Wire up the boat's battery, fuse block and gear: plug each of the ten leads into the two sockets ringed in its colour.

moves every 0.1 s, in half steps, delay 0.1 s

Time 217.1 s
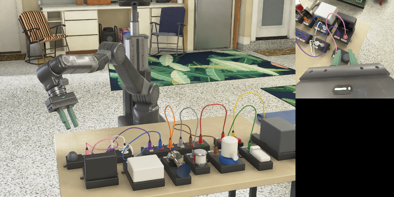C517 R427635602540582460429500429024e458586702

R495448586518500519500
R500480586517500517500
R499504574513500512500
R501516556507498508500
R502512532
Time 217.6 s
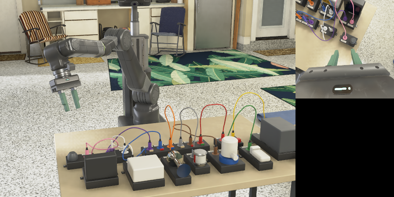C517 R425627623527592472429499429040e464572714

R503502512
hold
hold
hold
hold
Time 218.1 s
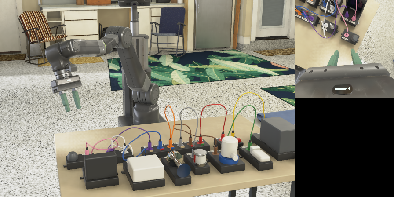C517 R425629625526593473430499429040e465570716

hold
hold
hold
hold
hold
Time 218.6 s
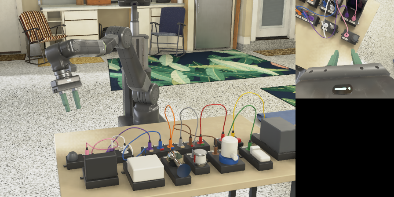C517 R425629625526593473430499429040e465570716

done
